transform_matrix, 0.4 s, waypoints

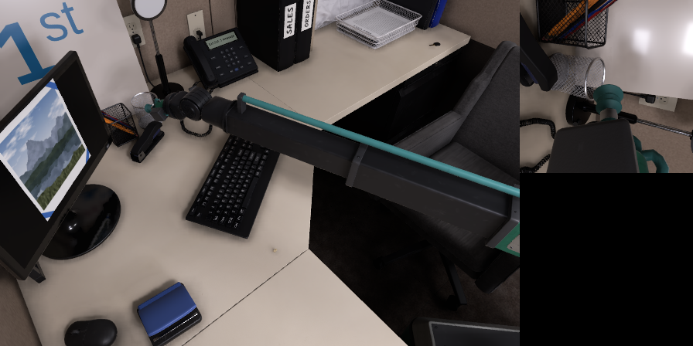R 1182 -451 925, 85 -34 -40, 42 0 91, 40. Camera 781 334 1563, 7 -67 -74, -99 -10 0
matrix: 0.308 0.423 0.852 1.182 0.941 -0.004 -0.338 -0.451 -0.140 0.906 -0.399 0.925; gripper: 0.040

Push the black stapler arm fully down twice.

matrix: 0.313 0.353 0.882 1.203 0.904 0.176 -0.391 -0.512 -0.293 0.919 -0.264 0.927
